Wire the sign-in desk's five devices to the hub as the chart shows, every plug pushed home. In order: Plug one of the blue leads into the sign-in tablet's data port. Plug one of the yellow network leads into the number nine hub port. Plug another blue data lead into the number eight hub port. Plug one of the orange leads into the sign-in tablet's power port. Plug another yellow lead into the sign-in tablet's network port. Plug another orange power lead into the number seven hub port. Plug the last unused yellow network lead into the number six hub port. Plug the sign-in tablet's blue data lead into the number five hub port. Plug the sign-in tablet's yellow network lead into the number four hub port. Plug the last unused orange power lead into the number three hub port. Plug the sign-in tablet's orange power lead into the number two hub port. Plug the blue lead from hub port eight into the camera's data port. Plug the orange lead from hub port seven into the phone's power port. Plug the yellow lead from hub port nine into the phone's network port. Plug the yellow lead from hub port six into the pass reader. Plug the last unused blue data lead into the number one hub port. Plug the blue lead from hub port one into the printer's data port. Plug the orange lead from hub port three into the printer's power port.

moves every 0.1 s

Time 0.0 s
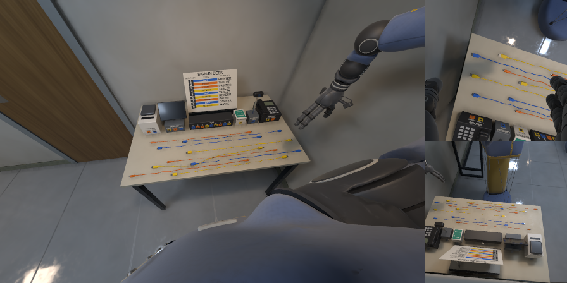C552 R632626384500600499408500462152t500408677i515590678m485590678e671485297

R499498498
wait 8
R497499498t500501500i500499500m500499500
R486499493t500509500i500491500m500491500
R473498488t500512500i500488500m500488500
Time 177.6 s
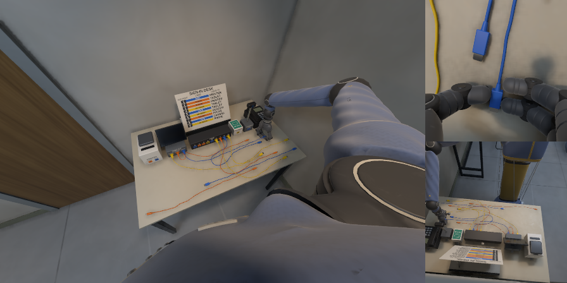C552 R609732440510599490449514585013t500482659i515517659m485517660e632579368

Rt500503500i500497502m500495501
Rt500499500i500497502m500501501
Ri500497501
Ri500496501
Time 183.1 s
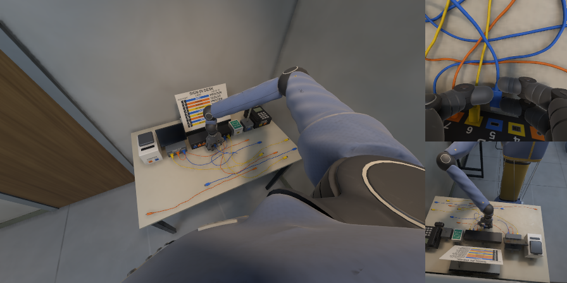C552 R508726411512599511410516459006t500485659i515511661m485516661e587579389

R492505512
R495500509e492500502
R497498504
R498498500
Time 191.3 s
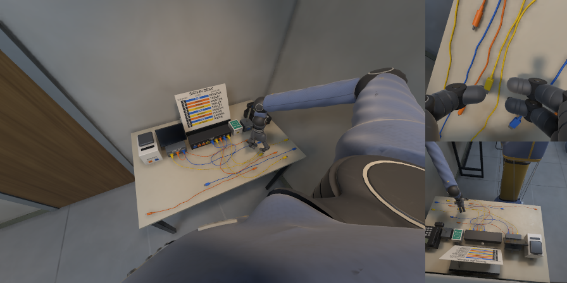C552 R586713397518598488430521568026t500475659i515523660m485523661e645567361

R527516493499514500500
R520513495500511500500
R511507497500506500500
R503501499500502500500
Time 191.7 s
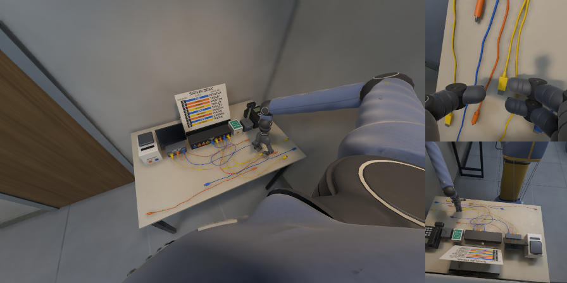C552 R593718395516597484440522577026t500475659i515523660m485523661e648569357

R499498499
Re497499503
hold
hold
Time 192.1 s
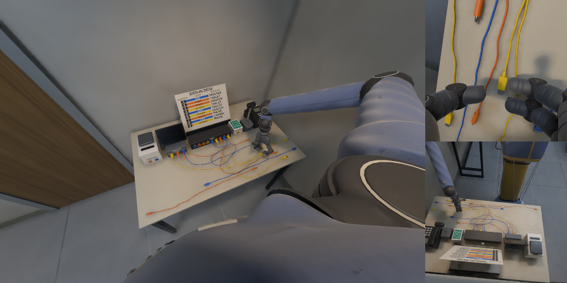C552 R593718395516597484440522577026t500475659i515523660m485523661e648568358

R500511498500500501500
R501523497499500501500
R501525497499501501500
R500521498499501502500
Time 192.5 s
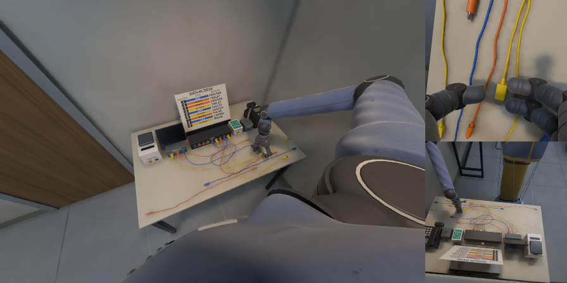C552 R594727395515597483440523577026t500475659i515523660m485523661e646572359

R500516499
R499511499
R496504504
R494500508m500501500e491501508
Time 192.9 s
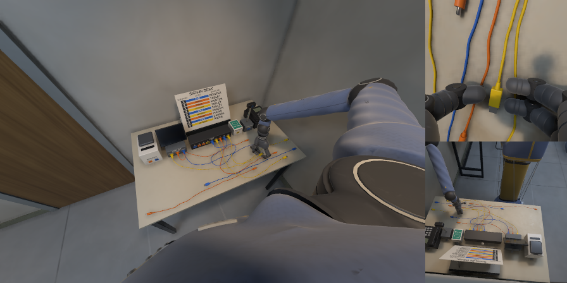C552 R593731396513598482440522577024t500475659i515521659m485522660e644575360

R492500510i500502501
R492499511i500503502
R492500510i500504502m500503501
R493499510
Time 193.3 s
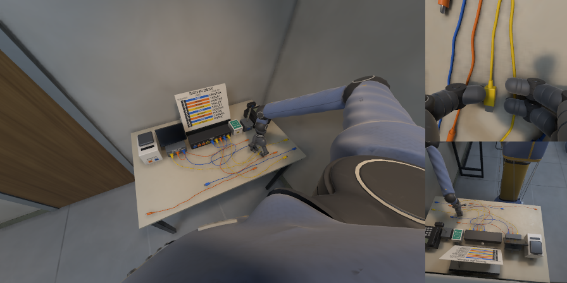C552 R590731401513598482440522577024t500475659i515521659m485522659e641574363

R495495506i500505502
R498492502m500504502
R501494496i500504502m500502501
R504496491500501500500i500499500m500499500
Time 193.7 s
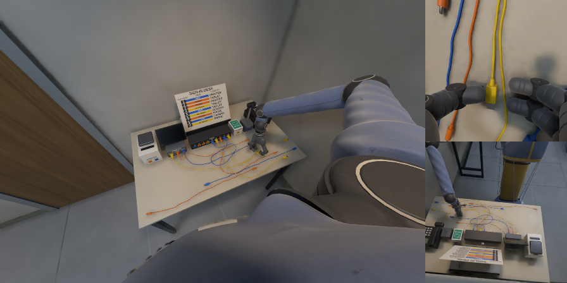C552 R589729402513598483440522577028t500475659i515526661m485525661e640574363

R506498489500502500500i500498499
R506498489500502500500
R505499490500502500500
R505499490500502500500
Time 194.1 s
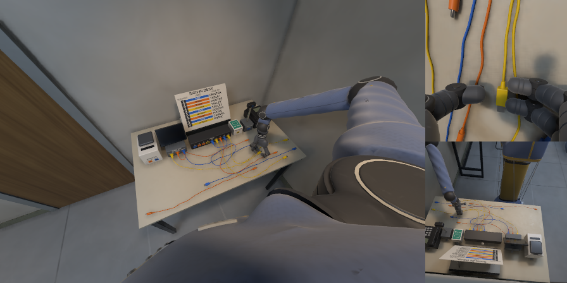C552 R592729397513598482443522579027t500475659i515524660m485524660e643574361

R505499490500502500500
R505498490500502500500
R505498489
R505499490500501500500
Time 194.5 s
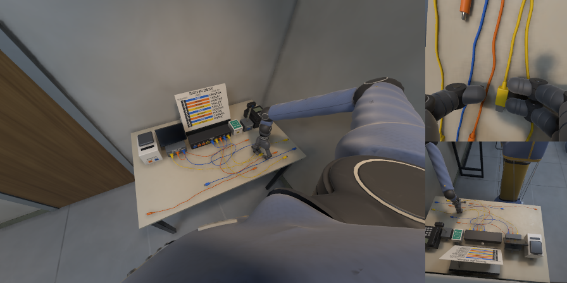C552 R595729393512598482444522580027t500475659i515524660m485524660e647573358

R503500493501501498500
R500500497502501497500
R499504499e494502505
R499508499
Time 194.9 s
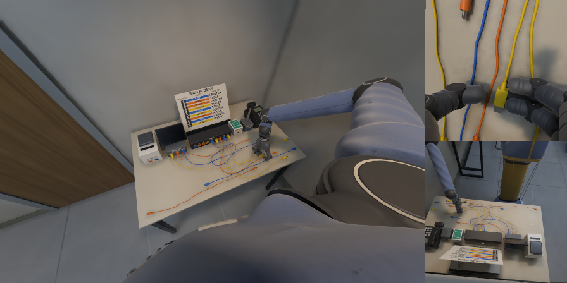C552 R595731392515598483446522581026t500475659i515523660m485523660e646574358

R499505499
hold
hold
R500502497i500502502
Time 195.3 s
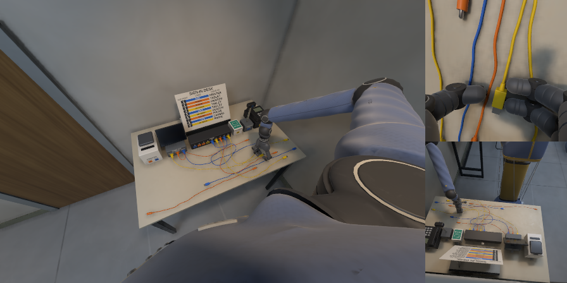C552 R595732393514598484446521582025t500475659i515522659m485523660e647574358

R499502497m500502501
hold
Ri500503502
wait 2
Rt500505500i500497501m500496500
hold
Rt500505500i500496501m500495500
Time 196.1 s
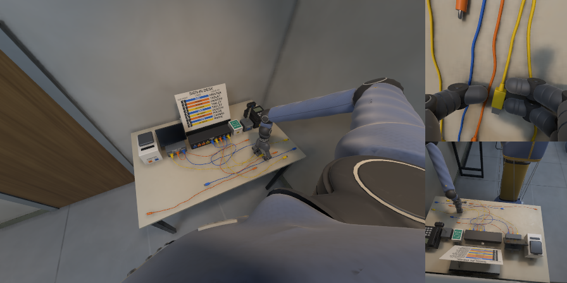C552 R595732393513598484446520582020t500479659i515521659m485521660e647574358

Rt500504500i500496501m500495500
Ri500496501m500495500
Rt500503500i500495500m500495500
Rt500503500i500495500m500495500
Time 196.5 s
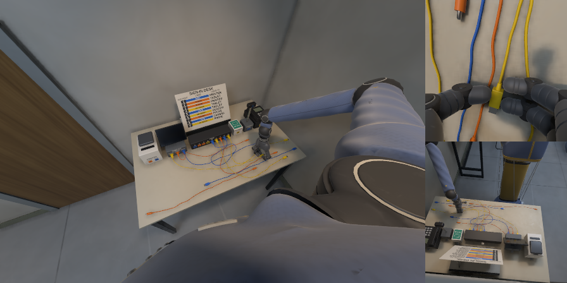C552 R595732393513598484446520582012t500482659i515518660m485517660e647574358

Rt500504500i500495500m500495500
Rt500499500i500495500m500499500
Ri500495500m500500499
Rt500500499i500499499m500498499
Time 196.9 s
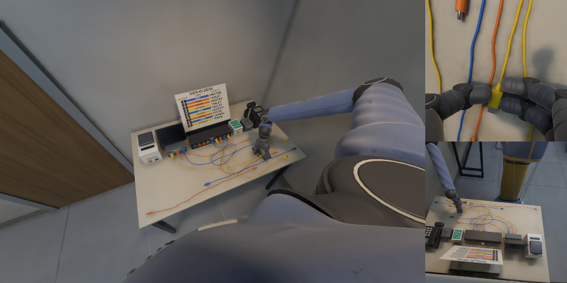C552 R595732393514598484446521582010t500483659i515515661m485516661e647574358

Rt500505498i500497498m500496498
Rt500504498
Rt500504498
Rm500495498
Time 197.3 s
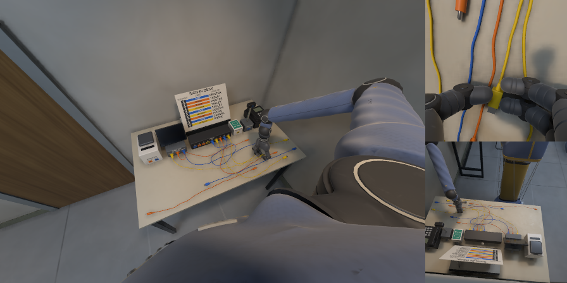C552 R595732393514598484446521582009t500484658i515515660m485516660e647574358

Rt500504498i500496499
hold
Rt500505497i500496498m500494497
hold
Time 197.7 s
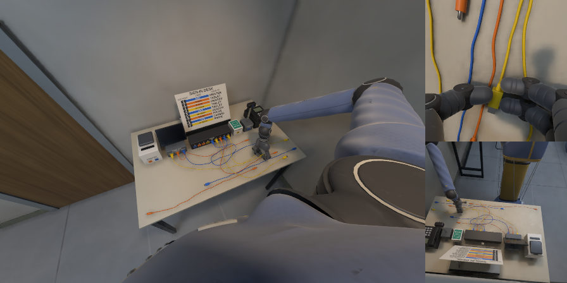C552 R595732393514598484446521582009t500484658i515515659m485516660e647574358

hold
Rt500506497i500495498m500493497
hold
R501500496t500507497i500494498m500492497
R501496496
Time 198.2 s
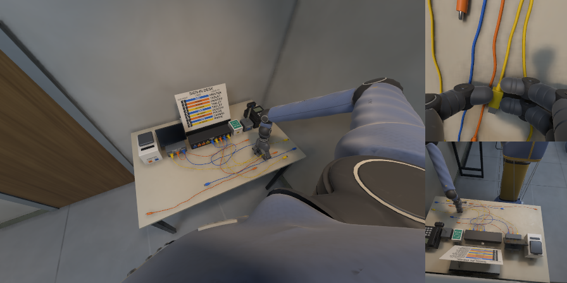C552 R595731392514598484446521581008t500485658i515514659m485516661e647574358

R500490497t500508496i500493497m500491496
R499483498
R499477499500500499500t500509495i500492496m500490495
R499473499
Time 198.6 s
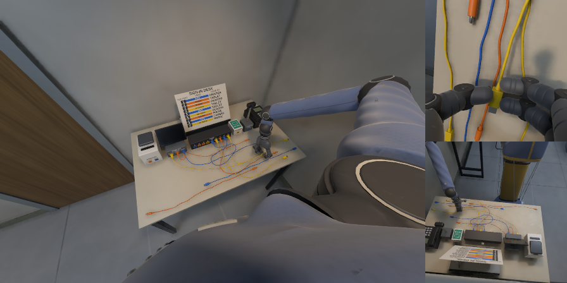C552 R595724392515598484446522581008t500485658i515514660m485516661e648571357

R499477499t500510494m500489494
hold
R500497499t500511493i500491495
hold
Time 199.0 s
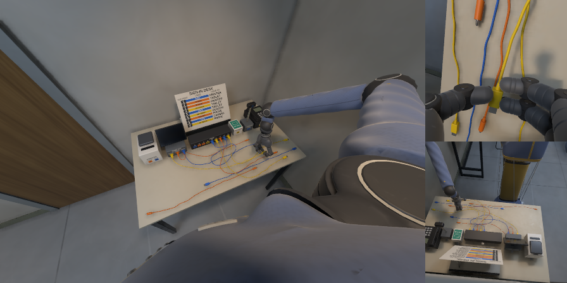C552 R595720392515598484446522581008t500485658i515514660m485516661e650569356

Rt500512493i500490495m500488494
R495494499500497500500
R488485499500493500500t500513492m500487493e496494505
R481476501501489500500
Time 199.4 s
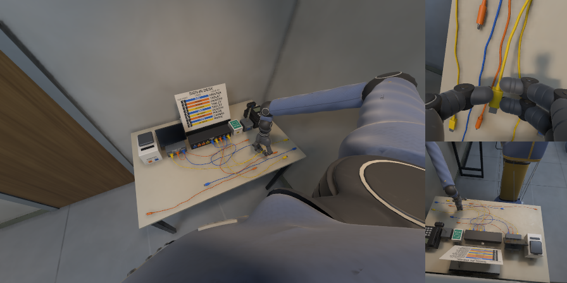C552 R591716392516598485440522577007t500485658i515513660m485516661e649568356

R474472502501486500500t500514492i500489494m500486493
R467473502501483500500
R463476503501482500500t500515491i500488493m500485492
R460481503500483500500
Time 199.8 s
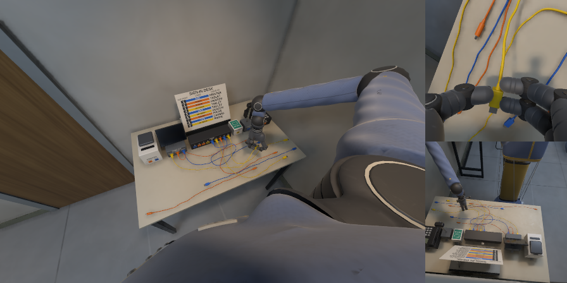C552 R577706394518598491423520560007t500485658i515513660m485516661e645565361

R458486504500483501500t500516490i500487492m500484491e475498521
R456491504500483501500e473498522
R455494504501483501500e470502522
R456497503501482501500t500517489i500486492m500483490e469503521
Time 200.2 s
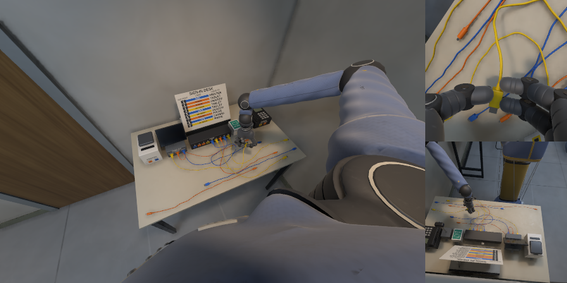C552 R558703397518598496409518538007t500485658i515514660m485516661e633565370

R456498502500482501500
R456498503500483501500
R456499504501483501500
R456499503501482502500
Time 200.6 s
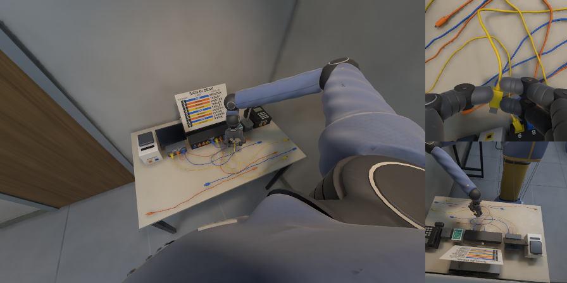C552 R540703399517599502402517512007t500485658i515513660m485516661e619566379

R455499503501482502500
R456500504501483501500e467503515
R456503504500483501500e464503515
R458508503500483501500e467507512
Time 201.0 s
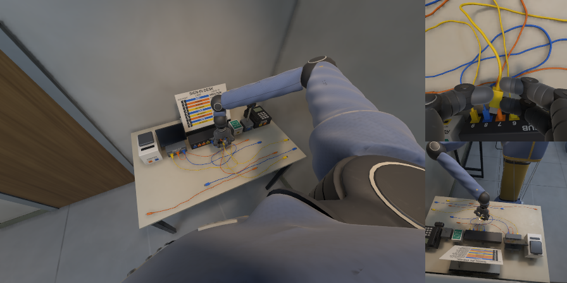C552 R521704401514599506402515486007t500485658i515513660m485516661e604568386

R461514503500482501500e470512509
R465522503500482502500e472514507
R471529502500483502500e475516505
R476531503501484502500
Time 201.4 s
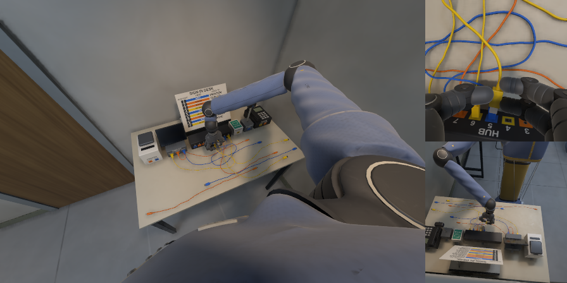C552 R506715403511599508409513461007t500485658i515513660m485516661e590573390

R480530506501484502500
R485525509501488501500
R487517513501494501500
R490510513
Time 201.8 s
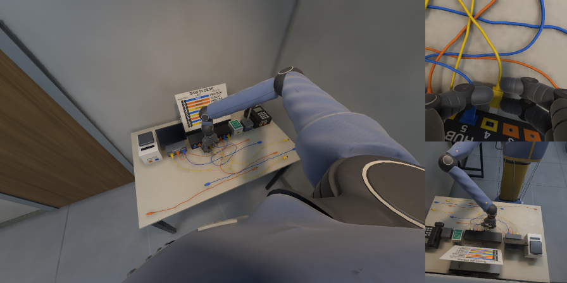C552 R500726408509599510416513448007t500485658i515513660m485516661e582579390

R492504512
R496500509
hold
hold
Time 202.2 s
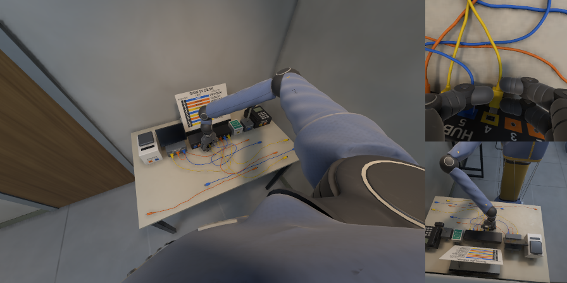C552 R498726411508599510416512448007t500485658i515513660m485516661e580580390

hold
R499498501499501502500
R498498504499503503500
R498498505
